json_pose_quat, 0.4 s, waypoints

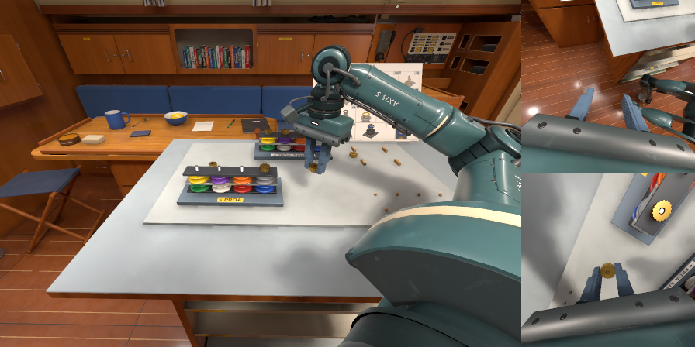R 343 -427 110, 0 0 -100, 100 2 0, 24. L 419 279 172, 22 -54 -81, -93 -37 0, 50. Base. Head -40 33. Camera 97 -57 369, 64 -54 -55, -64 -77 0
{"right": {"position": [0.343, -0.427, 0.110], "rotation": [0.000, -0.699, -0.715, 0.000], "gripper": 0.024}, "left": {"position": [0.419, 0.279, 0.172], "rotation": [0.172, 0.788, -0.532, 0.256], "gripper": 0.050}, "base": [0.000, 0.000, 0.000], "head": [-0.698, 0.584]}

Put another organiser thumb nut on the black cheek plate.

{"right": {"position": [0.436, -0.343, 0.123], "rotation": [-0.001, -0.672, -0.741, -0.002], "gripper": 0.001}, "left": {"position": [0.419, 0.279, 0.173], "rotation": [0.173, 0.789, -0.532, 0.255]}}
